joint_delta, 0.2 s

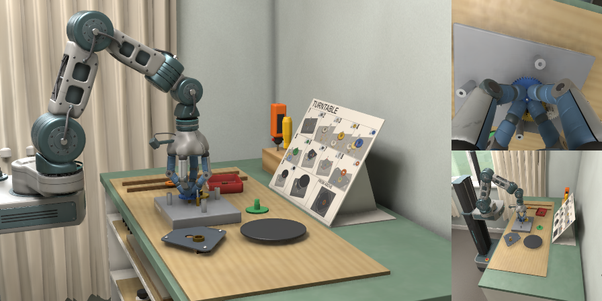R joints 75 -81 13 118 0 49 -51, 434 -124 80, 0 0 -100, 54 84 0, 9, tips 0 -14 157, 15 0 157, 0 14 157, -14 0 157. Torso joints 582. Base. Camera -41 -1891 578, 30 93 -21, 95 -32 -2

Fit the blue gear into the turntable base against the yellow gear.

R500500500500500499500505t500497500i503500500m500503500r497500500 B500500500
